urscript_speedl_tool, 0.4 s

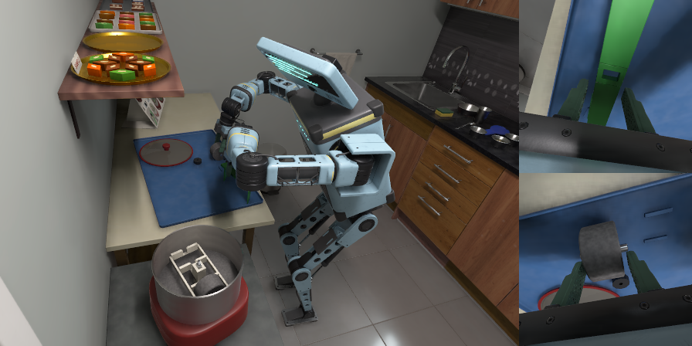R -118 795 1318, -23 97 -12, 45 0 -90, 58. L -30 785 1103, -11 98 14, -79 0 -61, 48. Base. Camera 870, 6 58 81, 99 -10 0

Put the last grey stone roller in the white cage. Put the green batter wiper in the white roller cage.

speedl(in_tool([-0.002, -0.001, -0.004, 0.00, 0.00, 0.00]), a=5) # right
rq_move(178) # right
speedl(in_tool([-0.001, 0.000, -0.005, 0.00, 0.00, 0.00]), a=5) # left
rq_move(201) # left
set_base([0.000, 0.000, 0.000])
